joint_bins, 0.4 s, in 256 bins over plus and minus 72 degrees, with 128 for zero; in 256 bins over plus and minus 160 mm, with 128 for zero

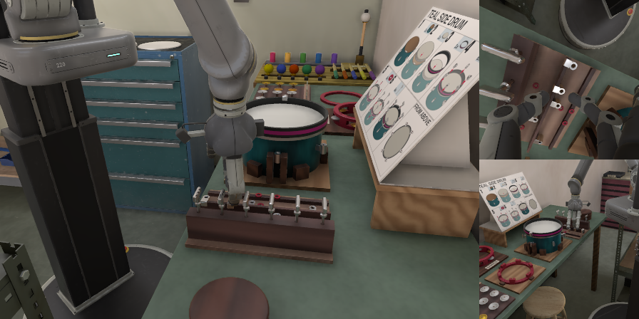R joints 6 47 20 113 -34 31 -116, 518 112 67, -6 5 -100, -78 62 7, 33, tips 0 -30 176, 30 125 157, 0 27 178, -30 124 157. Torso joints 891. Base. Camera 954 -342 468, -59 65 -47, 75 66 -2

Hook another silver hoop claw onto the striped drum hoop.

127 130 127 127 127 126 129 56 128 128 128 128 128 128 128 128 128 128 128 128 128 128 128 128
